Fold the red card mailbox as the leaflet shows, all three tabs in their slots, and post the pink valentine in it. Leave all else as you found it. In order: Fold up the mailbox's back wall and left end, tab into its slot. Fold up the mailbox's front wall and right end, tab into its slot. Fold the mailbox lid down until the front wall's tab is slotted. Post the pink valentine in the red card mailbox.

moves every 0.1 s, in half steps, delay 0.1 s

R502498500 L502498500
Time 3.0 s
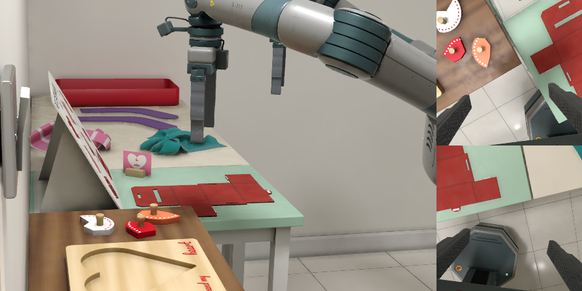C514 R542576716500600500514500599128e579523791 L496580601500600500514500599128e560527546

B499503497
B497513491
B494526482
B492538473
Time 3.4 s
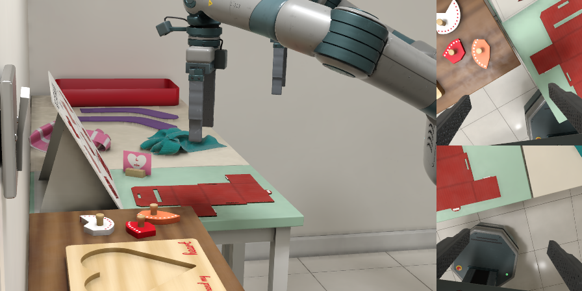C514 R543576716500600500516500599128e581523790 L496580602500600500516500599128e559527545

B490548466
R502498496 B488556461
B487560457
L502498500 B487562455
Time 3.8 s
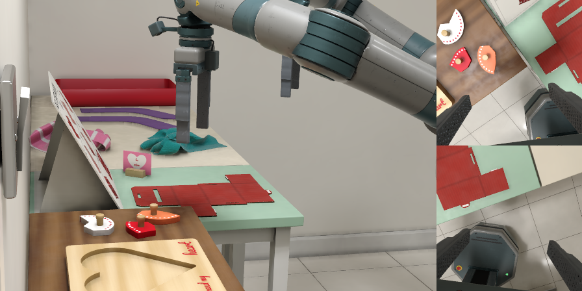C514 R551576705500600500526500597128e594523778 L491580597500600500526500597128e549527536

B488562455
B489559458
B490553462
B491544469
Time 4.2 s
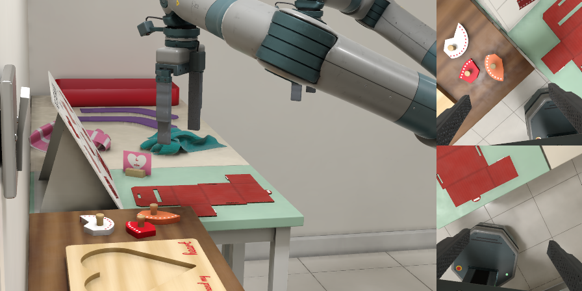C514 R557576693500600500538500592128e611523759 L484580593500600500538500592128e534527525

B492533476
B495521485
B498509493
hold
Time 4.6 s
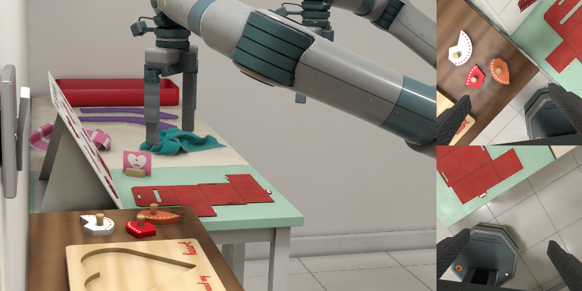C514 R560576686500600500544500590128e619523747 L481580591500600500544500590128e524526520

hold
hold
hold
hold
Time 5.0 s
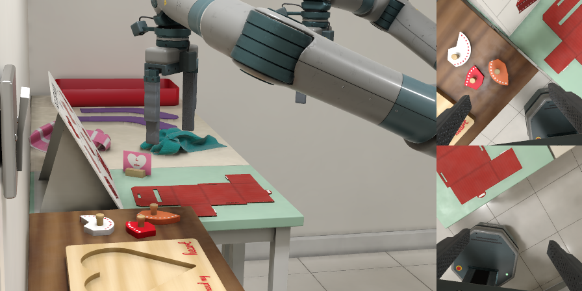C514 R560576687500600500544500590128e619523747 L481580592500600500544500590128e524527520

hold
hold
hold
R490510498496506498460 L506508508500496500460
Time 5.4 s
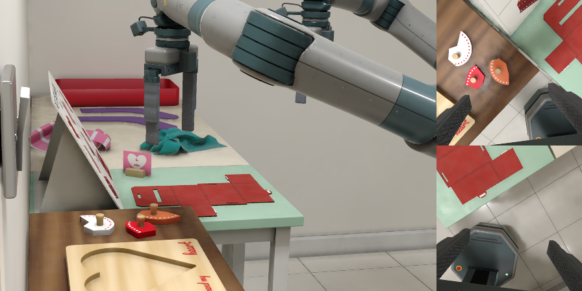C514 R560576687500600500544500590128e619523747 L481580592500600500544500590128e524527520

R474524495492514494460 L509520518502490500460
R446548490484528487460 L515540537502480500460
R423568485479540483462 L518558553502470500460
R403584482475550481500 L523576569504462500462
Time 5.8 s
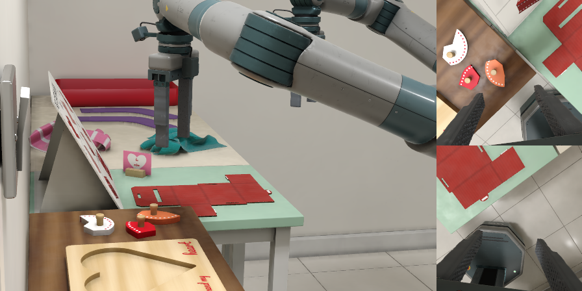C514 R553582685506600492555503583077e613528746 L483586597500600501535499594054e523528522

R391594480473554479500 L527588577504456500500e478522541
R387598478471558479500 L531594583506454500500e478520547
R385598478469558477500 L533596583506452500500
R385600478469558479500e425588459 L531598581506454500500
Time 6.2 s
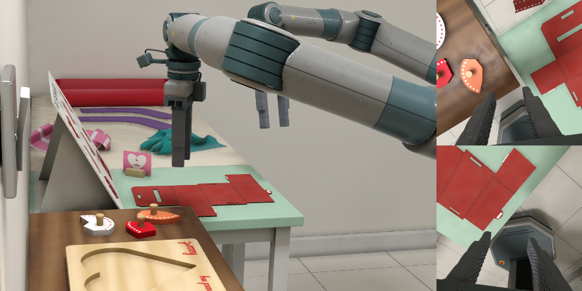C514 R537596682513596476576506565060e603537742 L486599608500600503514497599045e520531527

R385602478471556479500 L529602577506456498500
R391602480473554481500 L525598569506460498500
R401598482477548483500 L524590559506466500500
R421580485480538487500 L518570545504474500500
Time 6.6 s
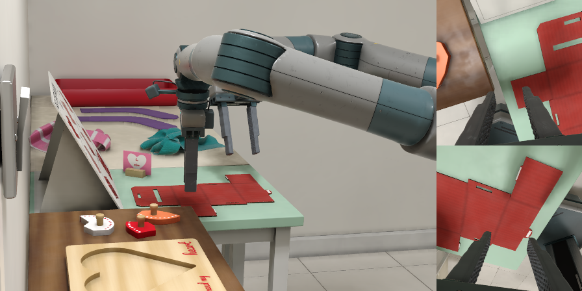C514 R518613679515589456593503537060e591552735 L490616621499600505489495599045e516535535

R444558490486528491500 L513550531502482500500
R468532493492518496500 L509526518
L506512508
hold
